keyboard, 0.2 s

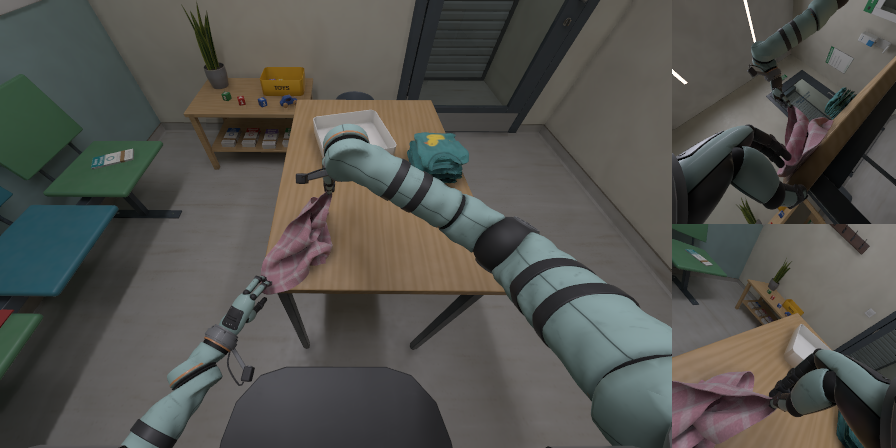R -18 432 434, -7 100 0, -12 -1 99, 0, tips 12 33 105, 18 38 104, 3 39 106. L -168 574 231, 30 63 71, -25 77 -58, 34, tips 13 -16 105, 18 -62 106, 3 -62 105. Base. Head 0 48. Camera 1400, 0 80 60, 100 0 0

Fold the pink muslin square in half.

L> d1 r2 w5 i2 l1 x9 thumb 0 -2 0 index 0 4 0 middle 0 2 0
